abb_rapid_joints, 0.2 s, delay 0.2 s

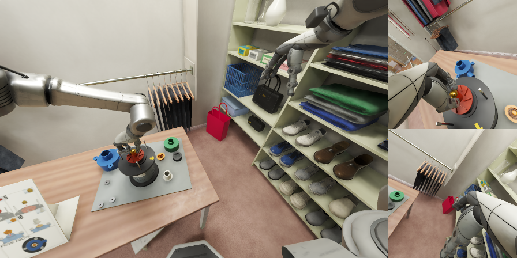R joints 64 84 -17 112 -94 100 -138, 500 -325 527, 0 0 -100, 100 0 0, 104, tips 9 -10 133, 25 112 135, 7 113 135, -11 113 131. L joints 96 50 -103 105 -100 95 -28, 544 216 219, 0 0 -100, -20 -98 0, 19, tips 15 -32 134, 26 -67 135, 7 -68 135, -11 -43 71. Torso joints 764. Base. Camera 139 -13 699, 73 -10 -68, -13 -99 0
T_ROB_R: MoveAbsJ [63.9,84.3,-17.0,112.5,-93.5,100.0,-138.0], vmax, fine, tool0;
T_ROB_R: g_MoveTo 103.7;
T_ROB_R: Set_thumb [8.8,-10.0,133.1];
T_ROB_R: Set_index [24.9,112.2,134.9];
T_ROB_R: Set_middle [6.5,112.7,135.3];
T_ROB_R: Set_ring [-11.4,113.1,131.3];
T_ROB_L: MoveAbsJ [96.5,49.7,-103.0,104.9,-99.9,95.4,-28.1], vmax, fine, tool0;
T_ROB_L: g_MoveTo 19.5;
T_ROB_L: Set_thumb [15.4,-31.7,134.4];
T_ROB_L: Set_index [26.0,-67.2,135.4];
T_ROB_L: Set_middle [7.0,-67.5,135.5];
T_ROB_L: Set_ring [-10.7,-43.2,70.9];
Set_torso [764.3];
Set_base [0.0,0.0,0.0];

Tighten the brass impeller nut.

T_ROB_R: MoveAbsJ [64.0,84.3,-17.1,112.3,-93.6,100.0,-138.1], vmax, fine, tool0;
T_ROB_L: MoveAbsJ [99.5,56.7,-106.0,118.3,-116.8,81.8,-51.8], vmax, fine, tool0;
T_ROB_L: g_MoveTo 0.2;
T_ROB_L: Set_thumb [21.6,-75.4,111.9];
T_ROB_L: Set_index [22.0,-46.1,126.3];
T_ROB_L: Set_middle [5.7,-46.2,123.9];
T_ROB_L: Set_ring [-10.7,-43.2,66.9];
Set_base [0.0,0.1,0.0];
